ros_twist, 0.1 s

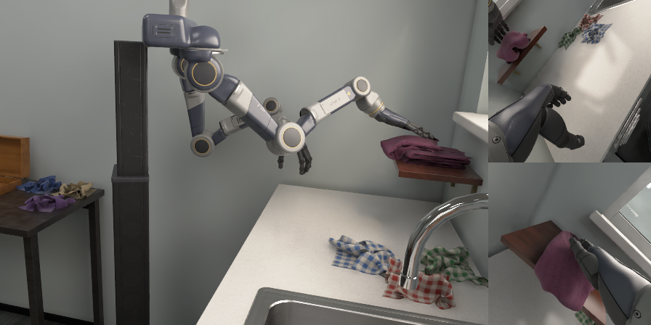R 725 -183 1159, 20 -6 -98, 94 -29 21, 29, tips 55 104 75, 27 143 97, 4 153 102, -18 145 97, -40 123 86. L 449 33 1029, -1 0 -100, -61 79 1, 78, tips 15 0 124, 21 -93 126, 4 -93 125, -13 -94 122, -27 -93 108. Base. Camera -82 -1402 1442, 23 94 -25, 97 -23 5

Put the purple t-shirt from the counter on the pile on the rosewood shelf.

right_twist: {linear: {x: -0.027, y: 0.010, z: -0.074}, angular: {x: 0.00, y: 0.00, z: 0.00}}
right_gripper: {position: 0.029}
right_thumb: {thumb_x: 0.000, thumb_y: 0.000, thumb_z: 0.000}
right_index: {index_x: 0.000, index_y: 0.000, index_z: 0.000}
right_middle: {middle_x: 0.000, middle_y: 0.000, middle_z: 0.000}
right_ring: {ring_x: 0.000, ring_y: 0.000, ring_z: 0.000}
right_little: {little_x: 0.003, little_y: -0.006, little_z: 0.017}
left_twist: {linear: {x: 0.000, y: 0.000, z: 0.000}, angular: {x: 0.00, y: 0.00, z: 0.00}}
left_gripper: {position: 0.079}
left_thumb: {thumb_x: 0.000, thumb_y: 0.000, thumb_z: 0.000}
left_index: {index_x: 0.000, index_y: 0.000, index_z: 0.000}
left_middle: {middle_x: 0.000, middle_y: 0.000, middle_z: 0.000}
left_ring: {ring_x: 0.000, ring_y: 0.000, ring_z: 0.000}
left_little: {little_x: 0.000, little_y: 0.000, little_z: 0.000}
cmd_vel: {linear: {x: 0.000, y: 0.000}, angular: {z: 0.00}}
